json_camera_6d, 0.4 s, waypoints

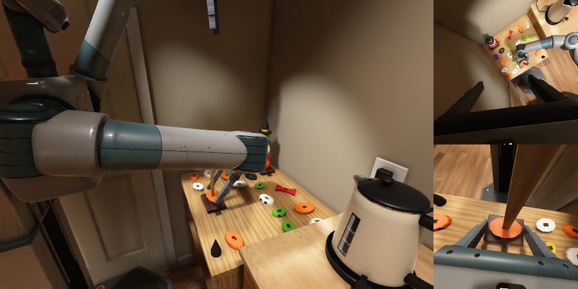R -15 217 860, -52 84 13, -33 -35 88, 99. L -8 -471 794, 10 92 37, -9 38 -92, 128. Base. Camera 577, -3 -92 -38
{"right": {"position": [-0.015, 0.217, 0.860], "rotation": [-0.785, -0.417, -0.459, -0.330, -0.346, 0.878], "gripper": 0.099}, "left": {"position": [-0.008, -0.471, 0.794], "rotation": [0.991, -0.061, -0.123, -0.091, 0.380, -0.921], "gripper": 0.128}, "base": [0.000, 0.000, 0.000]}

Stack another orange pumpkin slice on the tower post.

{"right": {"position": [0.043, 0.138, 0.884], "rotation": [-0.803, -0.456, -0.383, -0.228, -0.359, 0.905], "gripper": 0.074}, "left": {"position": [-0.008, -0.471, 0.794], "rotation": [0.991, -0.059, -0.122, -0.091, 0.380, -0.921], "gripper": 0.128}, "base": [0.000, 0.000, 0.000]}
